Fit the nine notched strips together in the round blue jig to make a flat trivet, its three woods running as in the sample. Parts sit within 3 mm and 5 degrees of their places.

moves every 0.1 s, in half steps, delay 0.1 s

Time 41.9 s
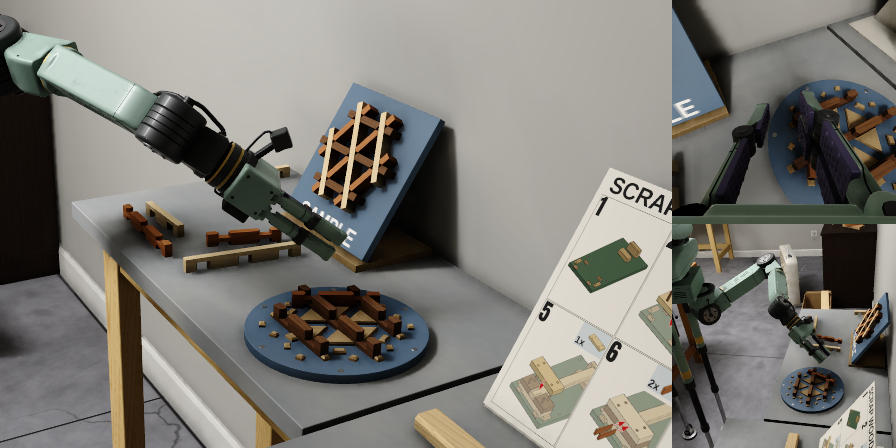C522 R502627555581558508510500400030e379583604

R444504593502488501500e412500510
R444506593501488503500
R442508594501488503500
R442512594500488500500
R445514591500490500500e420510495
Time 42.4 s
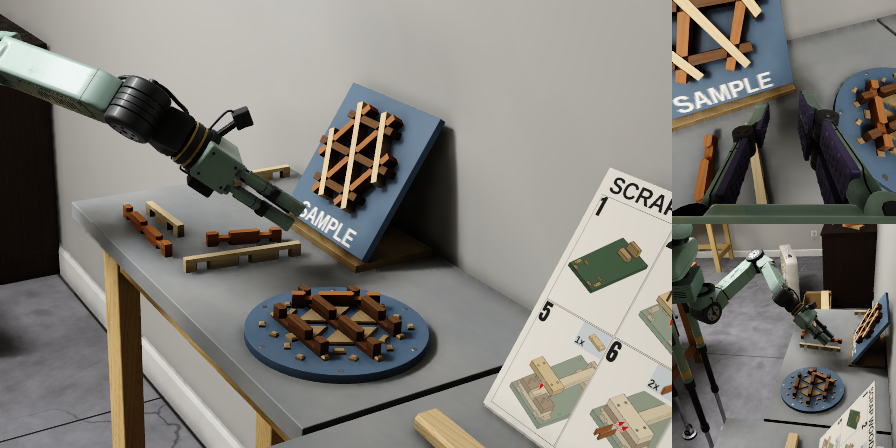C522 R487627580579559517520500402030e356584606

R445516591499488502500e427504490
R448514586499488502500e434504489
R467510553
hold
hold
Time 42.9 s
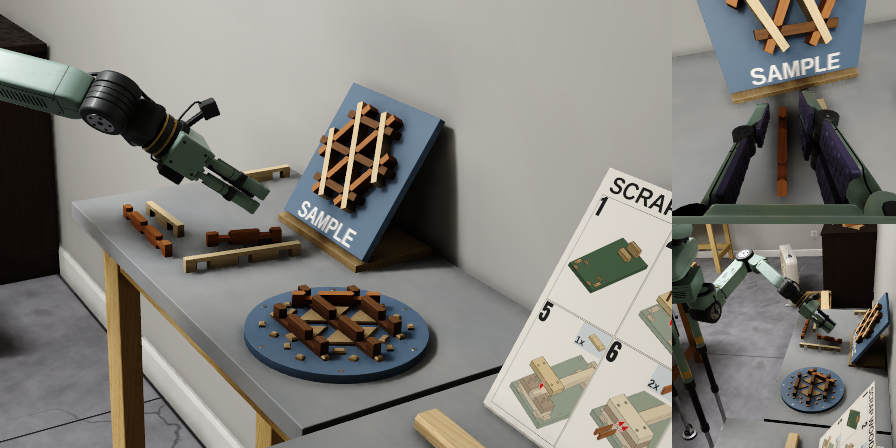C522 R474631601578559523529500404030e338587604

R503500499
hold
hold
R500522500
R499542497
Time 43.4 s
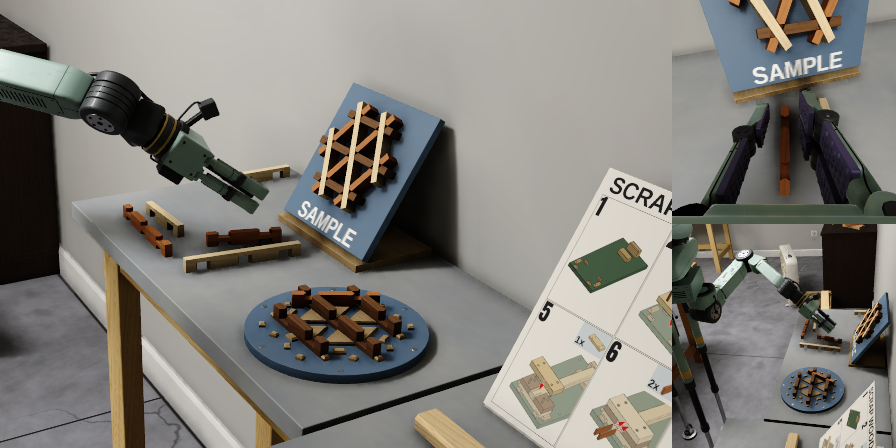C522 R474631601577559523529500404030e338587604

R499544497
R500536500
R500532500
R500530500
R498520499e499508502
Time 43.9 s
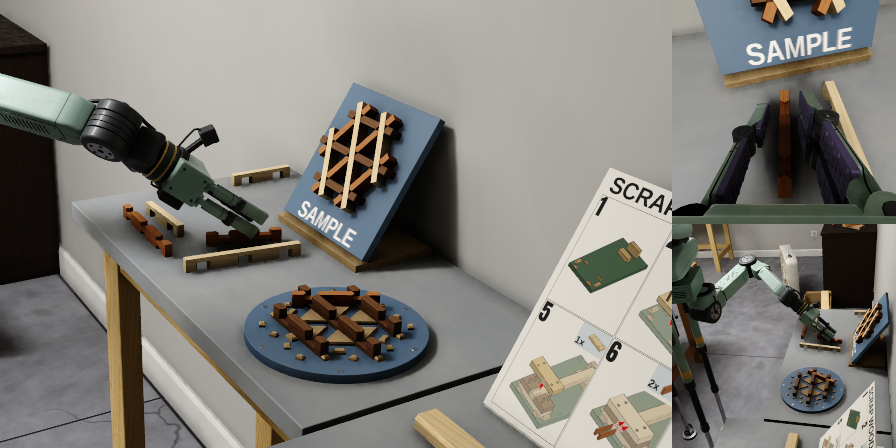C522 R474642601577559523529500404030e339595606

hold
hold
R500498500500500500470
hold
hold
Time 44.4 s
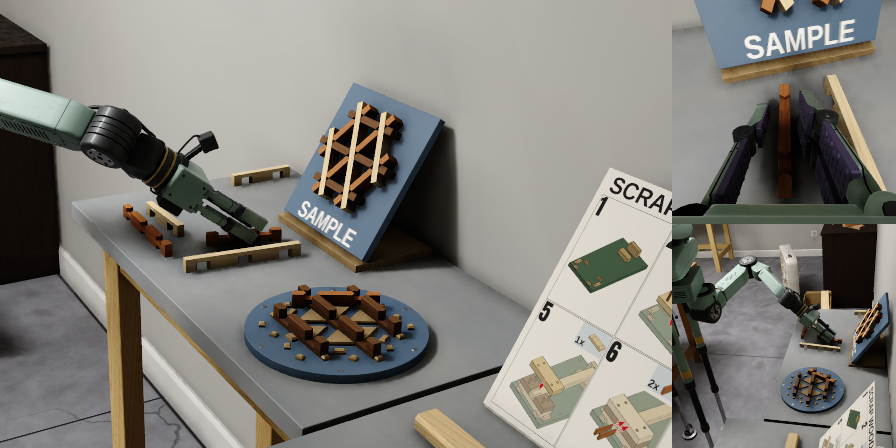C522 R474643601577559523529500404027e339596607

hold
hold
hold
hold
hold
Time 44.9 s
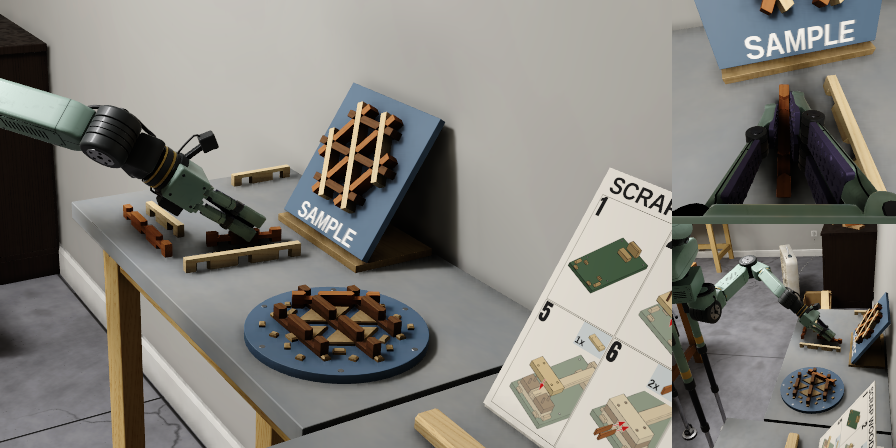C522 R474643601577559523529500404011e339596607

hold
hold
R501466498
R504432493
R512424472500502500500e515440488
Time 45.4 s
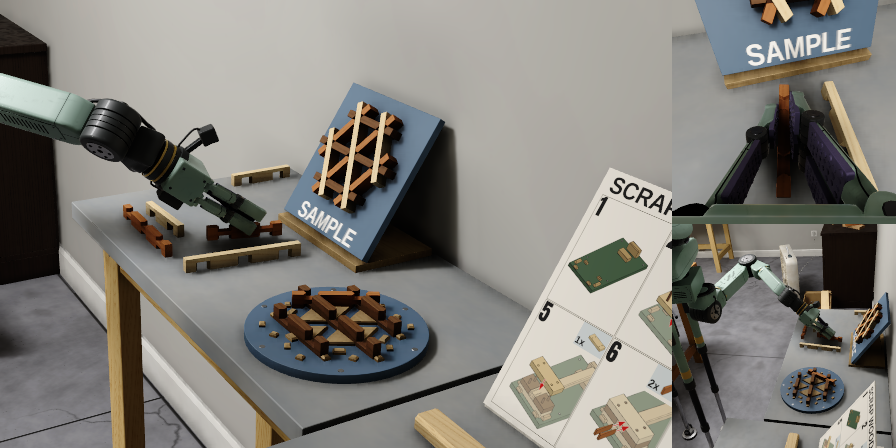C522 R474638601578559523529500404011e338594606

R523440449500504500500
R533464425500506500500
R539482410500508500500
R543490401500508500500e574484504
R542494403500508500500e582504506
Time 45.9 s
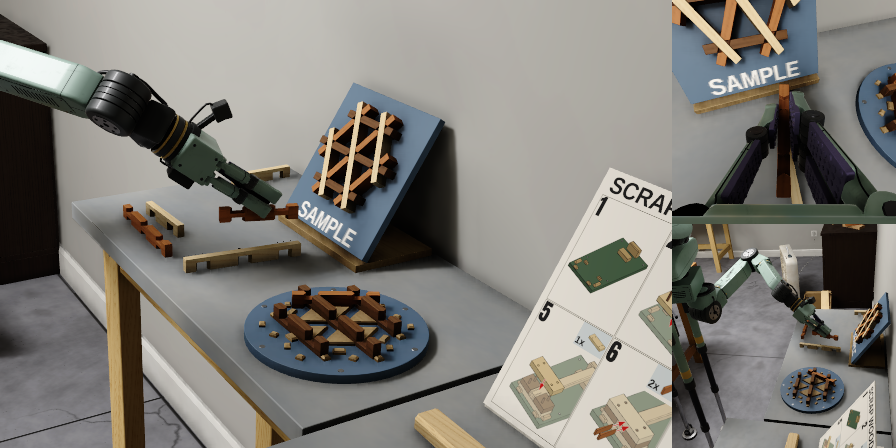C522 R481627583578559519524500403011e348584605

R541496404500508500500e585524509
R541496404500508500500e589516502
R542496403500508500500e591498492
R541498404501508498500e591492483
R541502404500508500500e591490479
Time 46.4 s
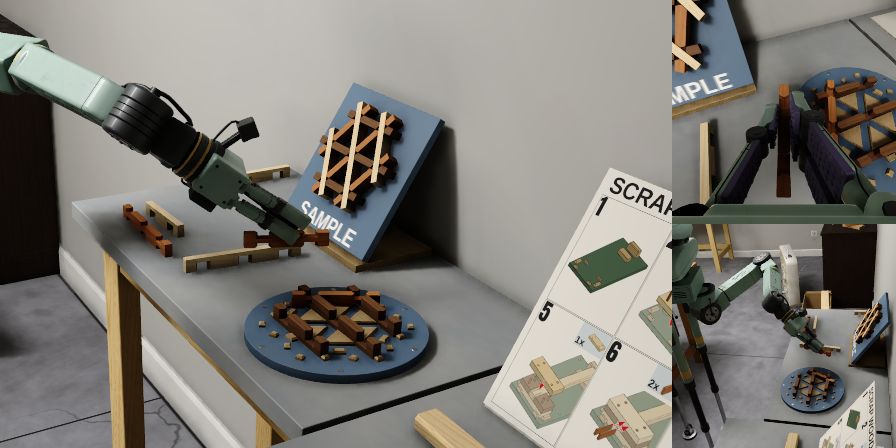C522 R493626557579559514517500401011e371585606

R542504403500508500500e592492473
R541502404500508500500e590494467
R540504404498508499500e589498462
R541506402498508499500e587496456
R539510405500508500500e583502455
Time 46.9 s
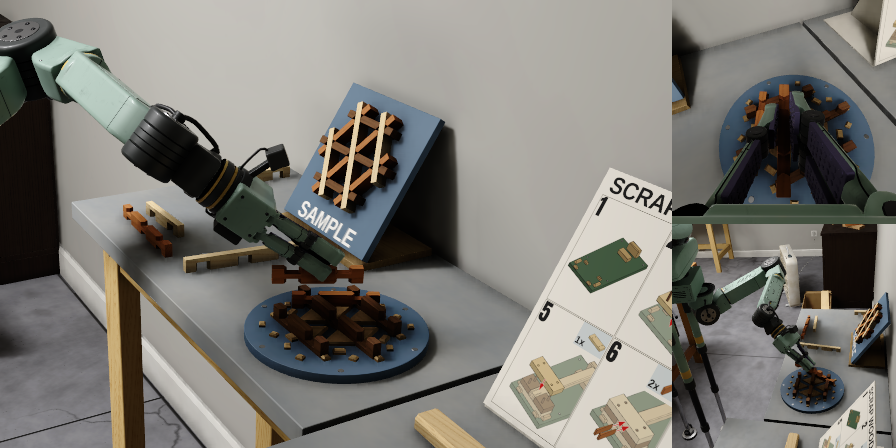C522 R504627531580559508510500401011e396583598

R532524422500508500500e570518464
R523538445496508498500e547526477
R512528472e523520489
hold
R500500500
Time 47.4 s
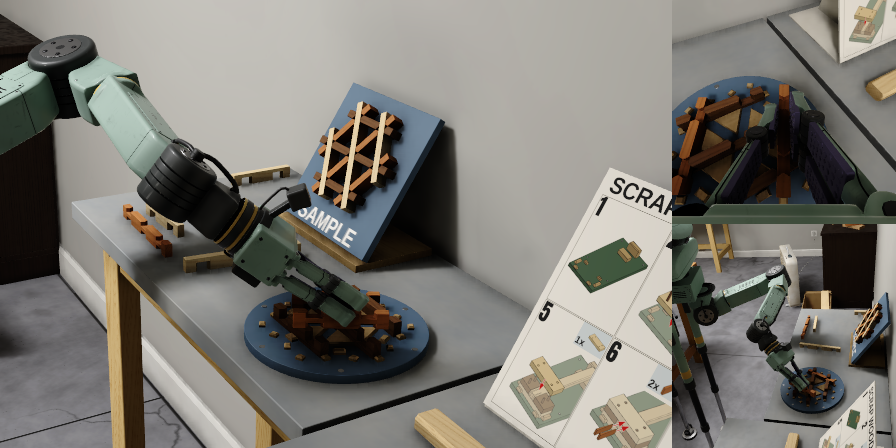C522 R510633516581559503505499400011e412586589

hold
R500502500
R500512500
R497520501
R499524502
R500524500
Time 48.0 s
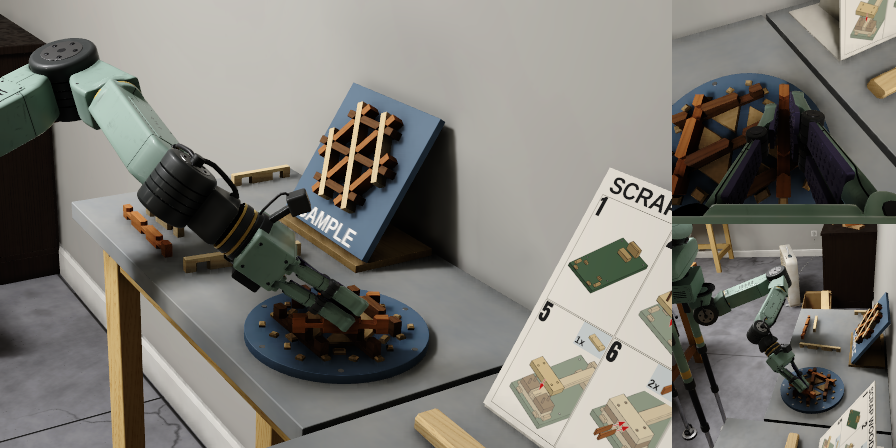C522 R510635516581559503505498400011e412588590

R500524500
R499524502
R500514500
hold
R500502500
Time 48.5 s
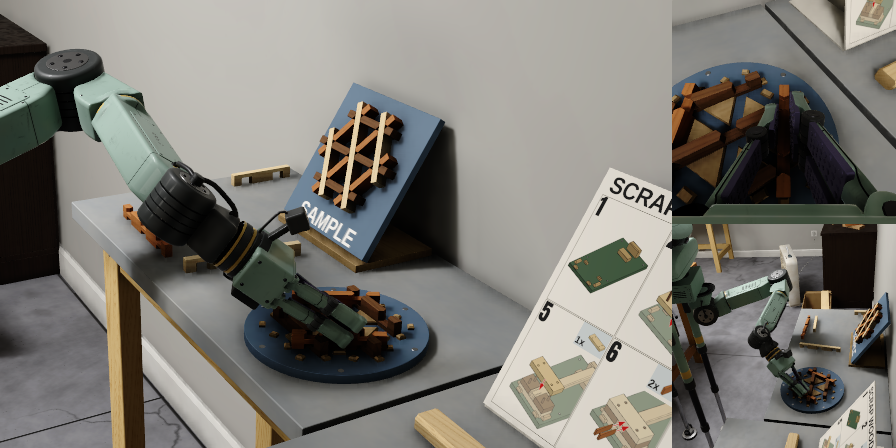C522 R510640516581558503505498400011e413592590

hold
R500502500501500503510
R500502500501500503504
hold
hold
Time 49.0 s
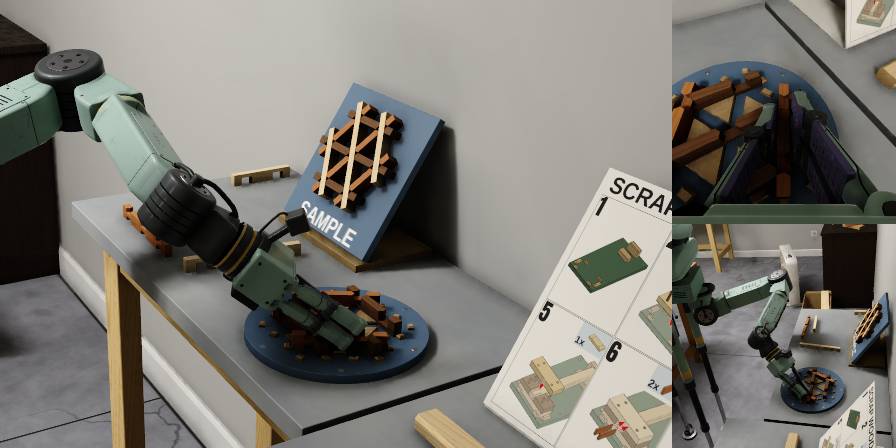C522 R510640516581559503505499400015e413592590

hold
hold
R498464504
R496430509500498500515e484458496
R485430517500488500500e481452497
R475454528500478500500e486466497
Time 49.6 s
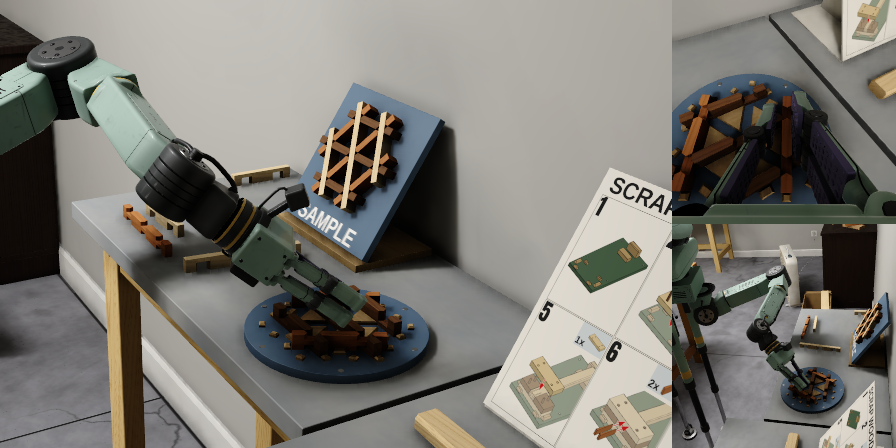C522 R509631517581559504506499400016e411587590

R468474542500468500500e496502504
R461488550500464500500e500514504
R458498553500462500500
R456500552502462501500
R454500555502460501500
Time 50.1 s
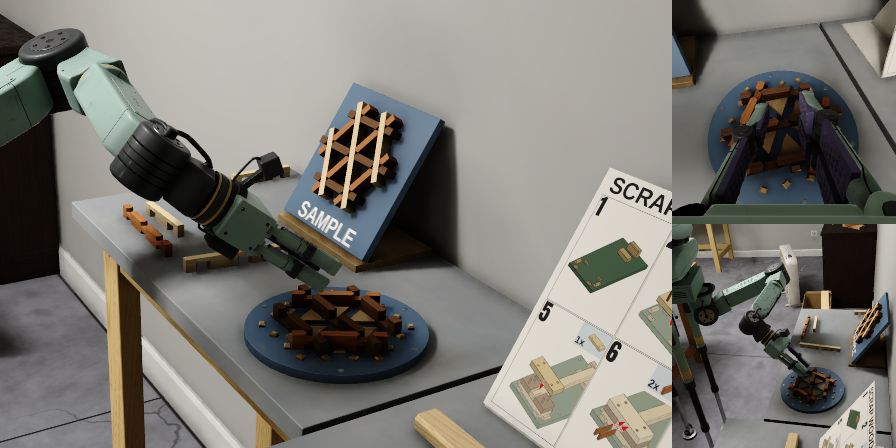C522 R500626529576559527535498406030e409585591

R454500555501460503500
R454500555501460503500
R455500554502460501500
R454500555500460500500
R455502554499460502500e491476496
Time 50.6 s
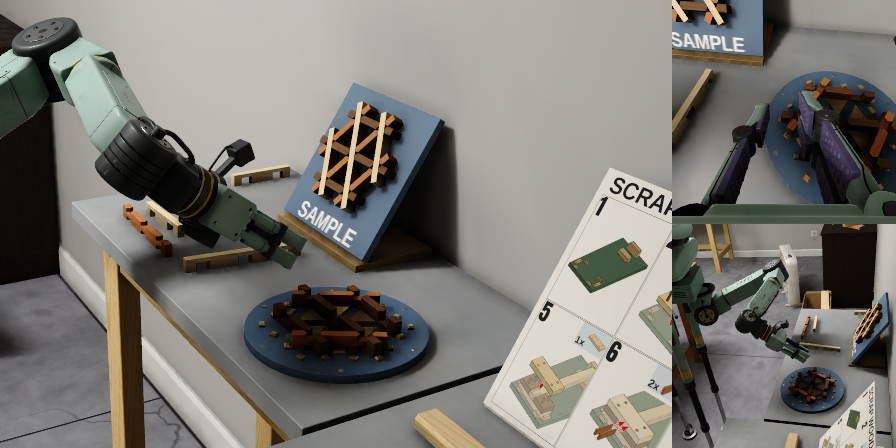C522 R487626543561560552565499424030e407581590

R455502554501460503500e489472495
R453502553502462501500
R452502554502460501500
R454502555499460502500
R453504553499460502500
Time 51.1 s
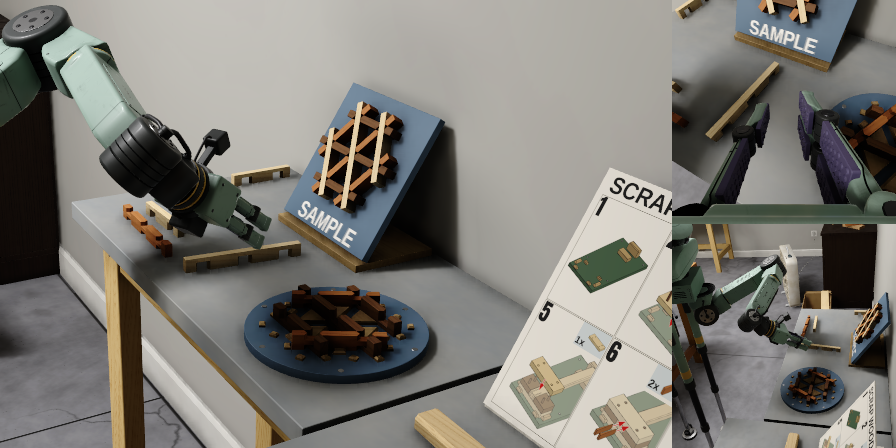C522 R475626557539560570587500451030e404577590

R454504551500462500500e487496507
R453504553500462500500e481480502
R453504553500462500500e477468497
R454506551499462502500e476468495
R453506553499460502500e475470496
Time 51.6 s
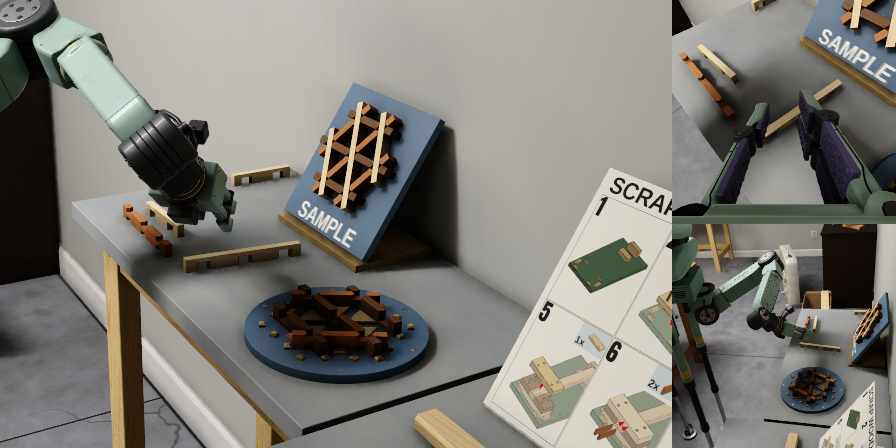C522 R463627571513561578599499484030e399574592

R454506551500462500500e477476497
R455504549500462500500e476478499
R455506549500462500500e475482501
R454506551499462502500e476486504
R455506549499462502500e476488504
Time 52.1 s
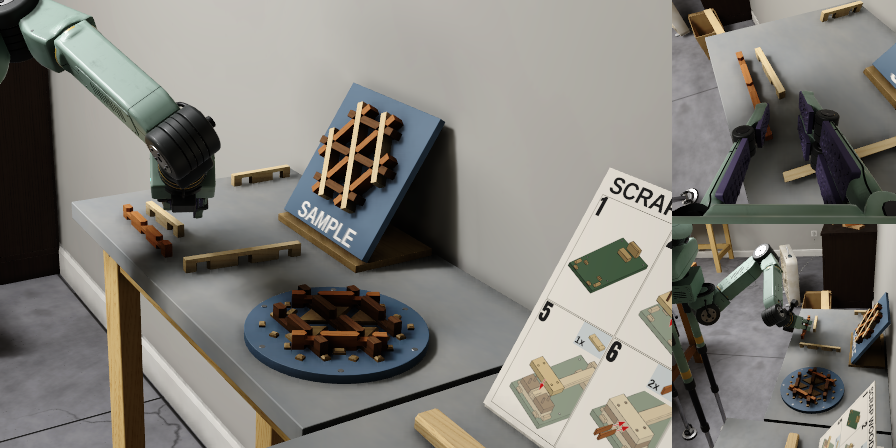C522 R450629585485561578598499519030e392567591

R453506548500462500500e476490504
R453506548500462500500e475492505
R457506545498466499500e477494506
R474504529500480500500e485496504
R493502510500492500500
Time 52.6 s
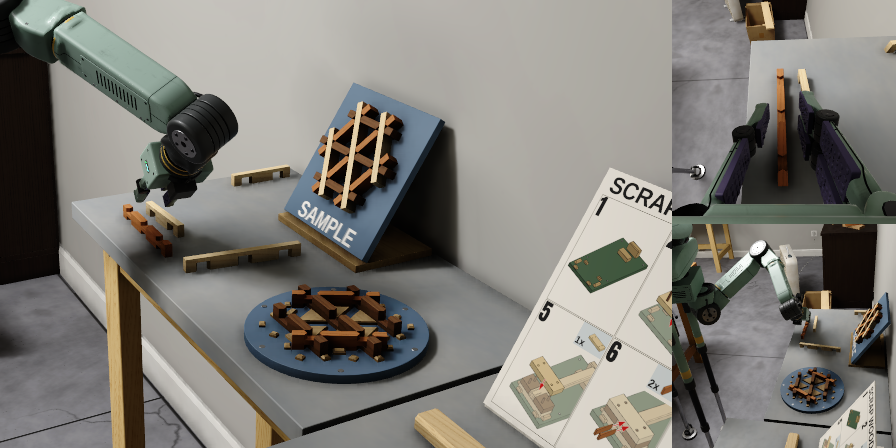C522 R439631598460562568586500551030e386565593

R500500500
hold
R500504500
R499522497
R499540497
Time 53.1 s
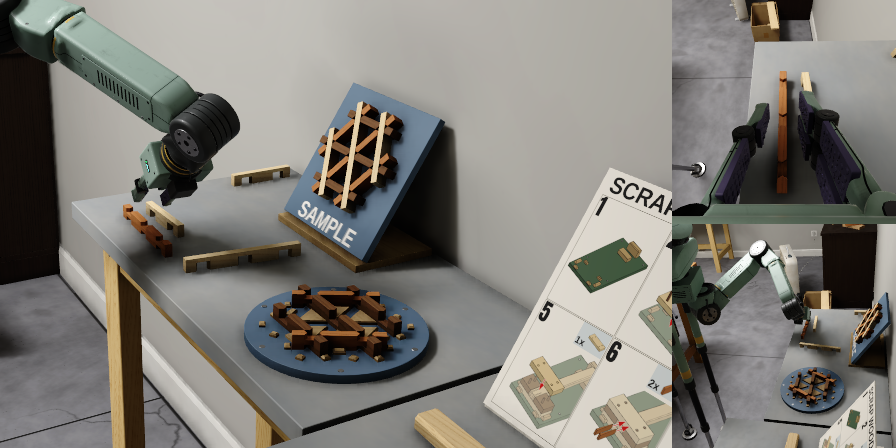C522 R438632598459562567586500552030e385565593

R501544498
R500536500
R500532500
R500528500
R500518500
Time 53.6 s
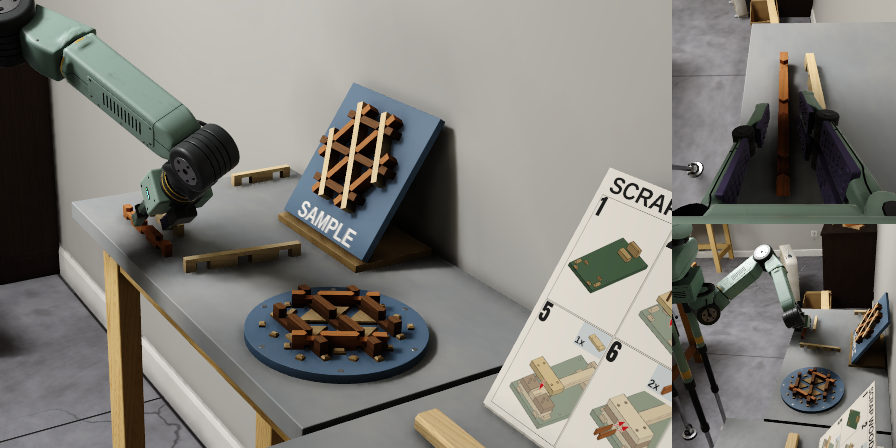C522 R438642598459562567586500552030e388570595

hold
hold
R500500500500500500470
hold
hold
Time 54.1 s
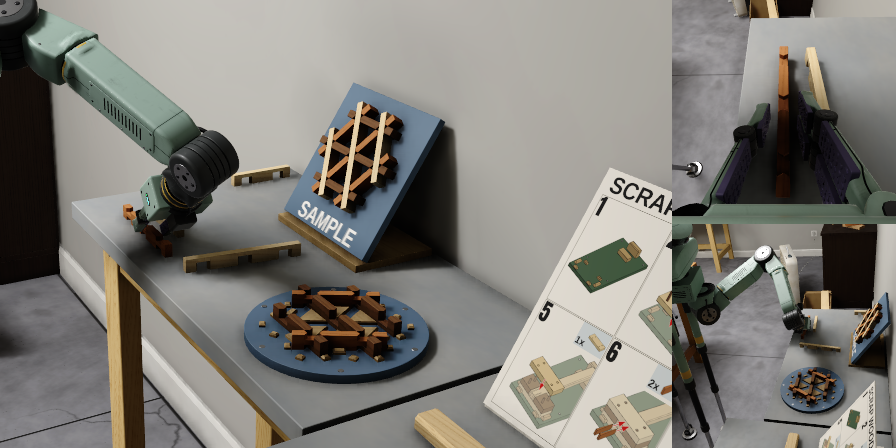C522 R438643598459562567586500552025e389571595

hold
hold
hold
hold
hold
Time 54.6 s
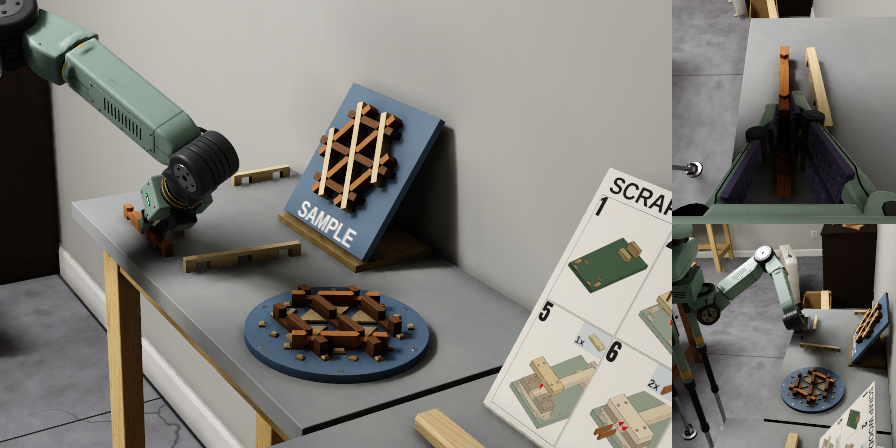C522 R438643598459562567586500552011e389571595

hold
hold
R501464498
R504428496
R513426487500508500500
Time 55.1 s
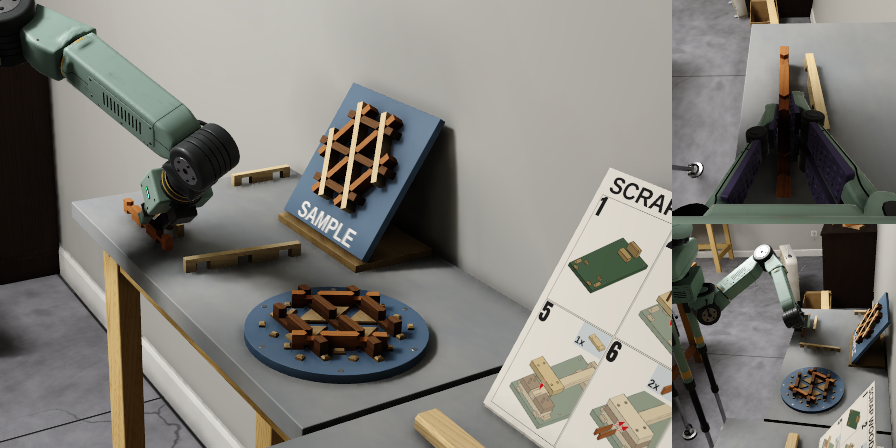C522 R438638598460562568586500551011e388570595

R523446476500518500500
R532468467502530501500
R537482463502536501500e509494491
R541492458500538500500e513502496
R544496457498538499500e515504496
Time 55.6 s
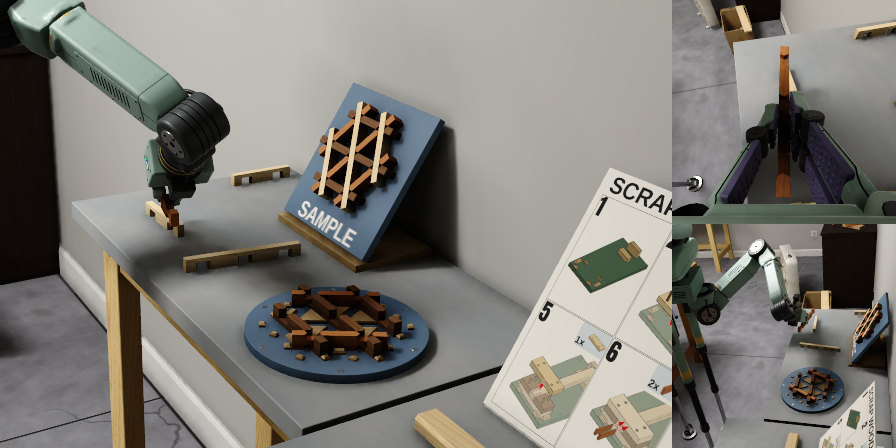C522 R446627590476561575595500531011e388563590

R542496456500538500500
R542496456500538500500
R546496454500538500500e516508499
R543496455500538500500e517528511
R542498456500538500500e515526510
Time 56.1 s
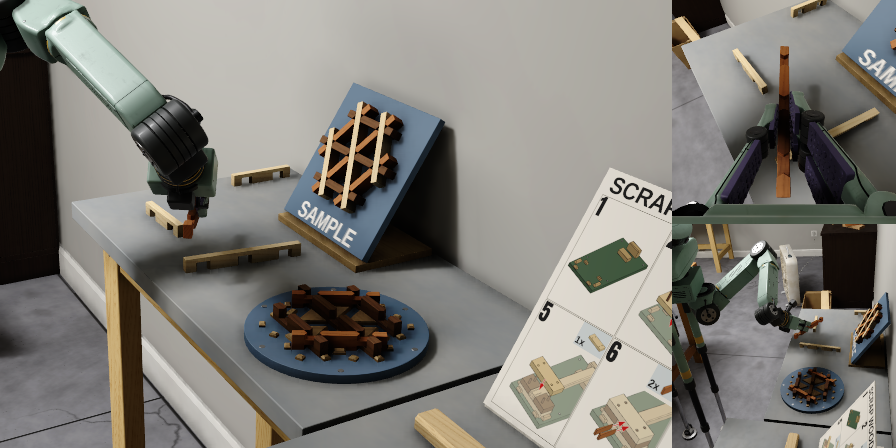C522 R458626578503561579600500496011e392563589

R542498456500538500500
R543498455500538500500
R543500455500538500500e512520508
R543500455498538499500e514538516
R545500455498538499500e512530511
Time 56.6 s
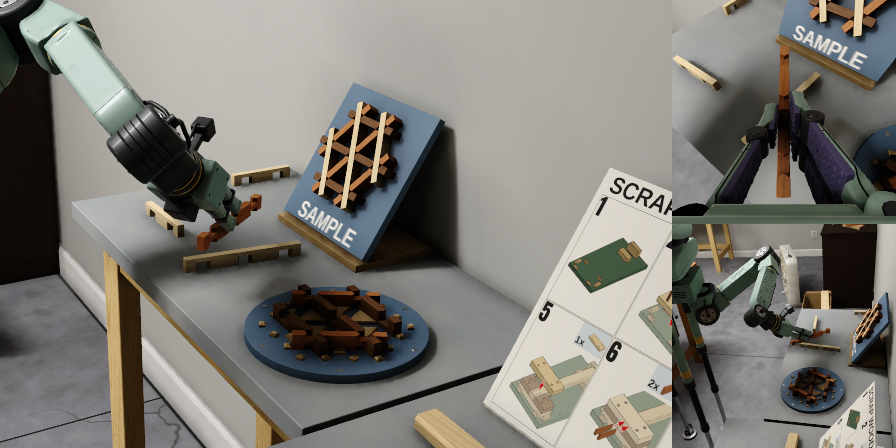C522 R469626565530562573592501461011e396568590

R543500455501538498500
R544500453501540498500
R543502455500540500500e508536515
R543502455498538499500e511548519
R541504454498538499500e507534513
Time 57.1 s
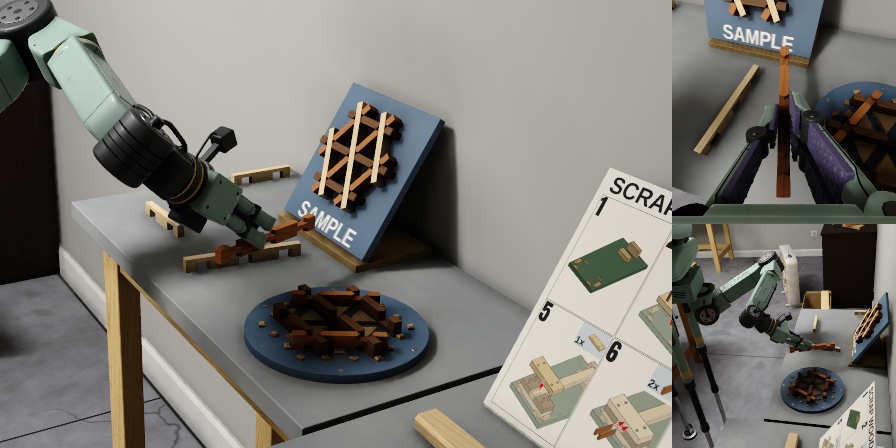C522 R481626553554562558573500432011e399575592

R541502454500538500500
R542502452500540500500
R541504454500538500500
R541504454499538497500
R541504454498538499500
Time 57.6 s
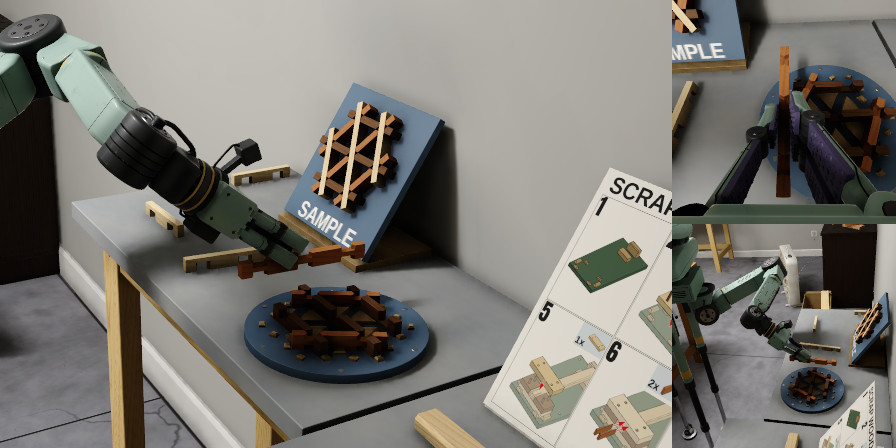C522 R492627540570562536545501411011e401581594

R540506455498540499500
R539510457498540499500
R527524469498538499500
R516532481496536498500
R508524493496524498500
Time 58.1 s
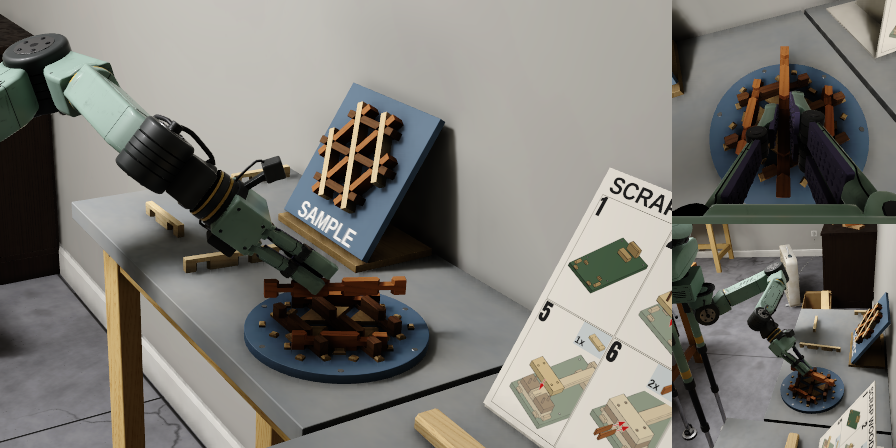C522 R501631530578562509512500401011e401588597

R503510499
hold
hold
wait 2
R500512500
R500522500
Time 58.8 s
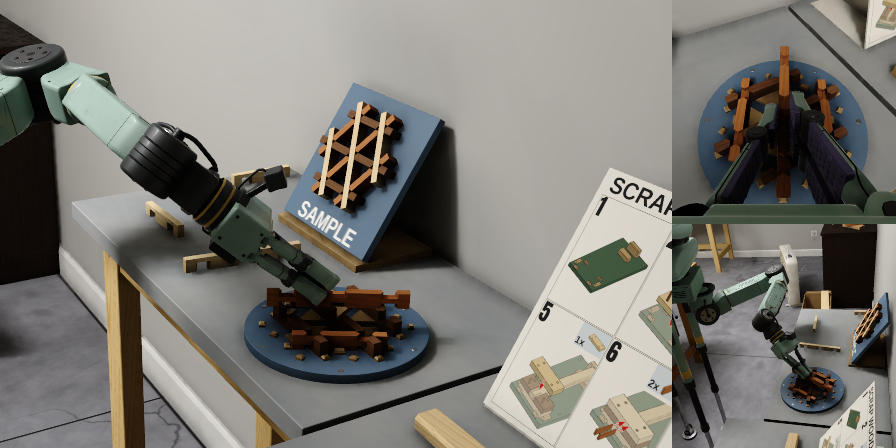C522 R502633529579561503505498400011e398592599

R500526500e502508501
R500524500
R498524499
R498522499
R500514500
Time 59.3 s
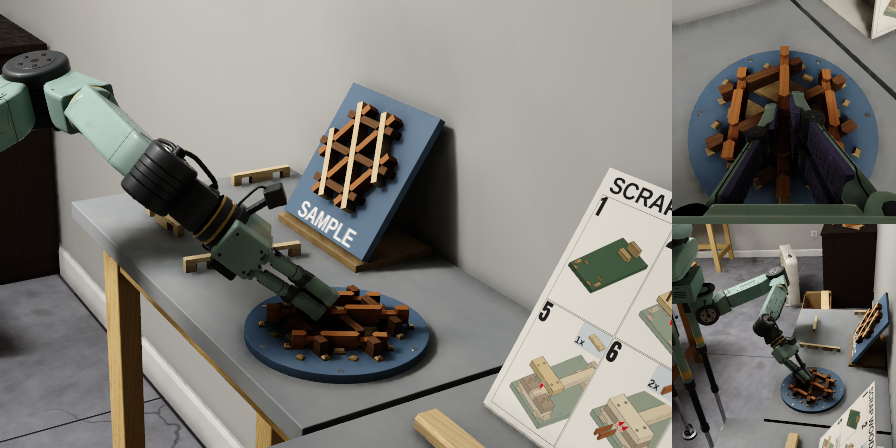C522 R502639529579561503505498400011e399595600

hold
hold
R500504500502500501510
R500504500502500501504
hold
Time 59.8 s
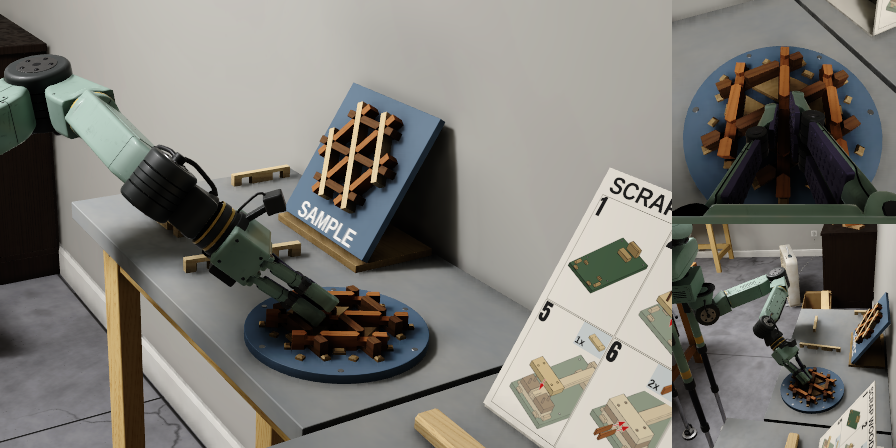C522 R502640529579561503505499400012e399596600

hold
hold
hold
R500462504
R497428514499498502515
R486426542500492500500e458456508
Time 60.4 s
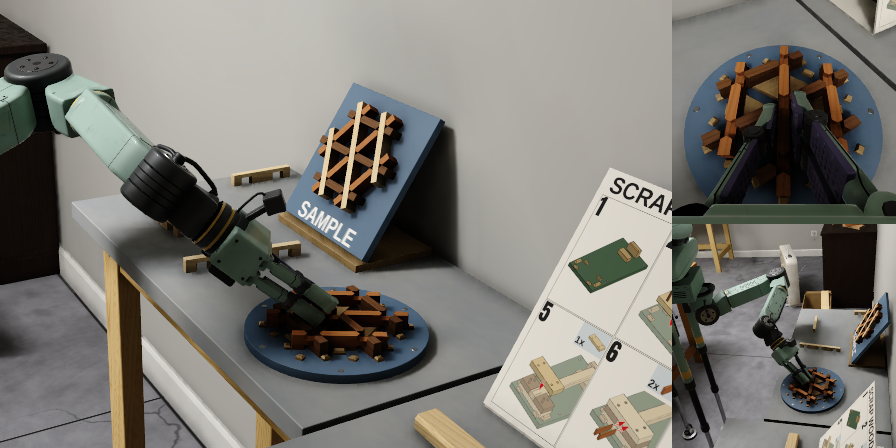C522 R502638530579561503505499400015e399594600

R474452574501484498500e440470517
R468476598501480498500e428486522
R464490607501478498500
R463502609503478499500
R463506609502478501500
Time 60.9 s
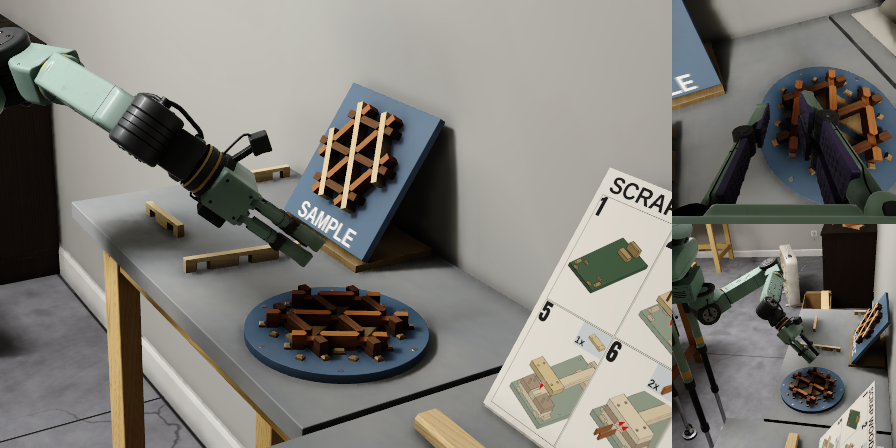C522 R495626549578561514518499402030e383588604

R463512609500476500500
R464514607501476498500e432510511
R463518609501478498500e431512508
R465518601500480500500e439512505
R477512563500486500500
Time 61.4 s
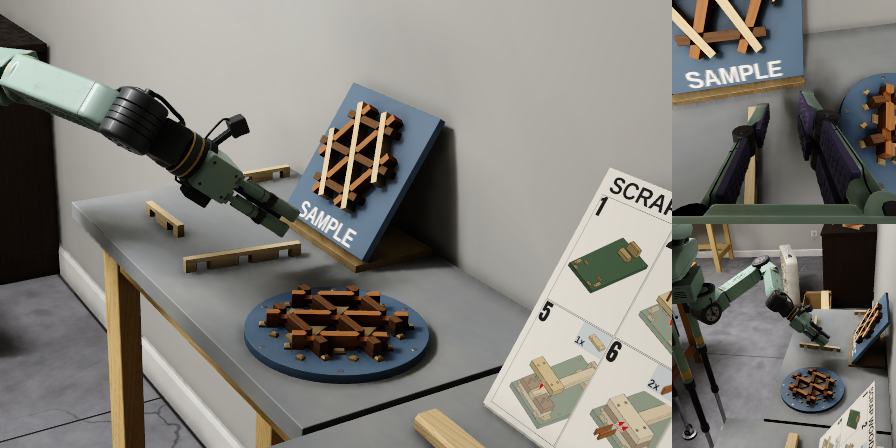C522 R485629578574560530538500408030e363592608

hold
R500500500
hold
hold
hold
hold
